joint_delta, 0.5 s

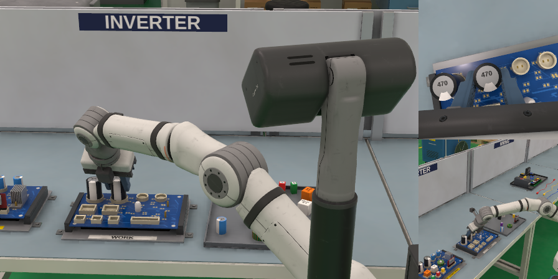R joints -47 52 46 -29 68 67, 654 497 868, 52 -11 -85, -21 -98 0, 33. Torso joints 277. Camera -789 309 1578, 92 -2 -38, -2 -100 0

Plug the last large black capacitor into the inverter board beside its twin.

R505517502521493494467 T499
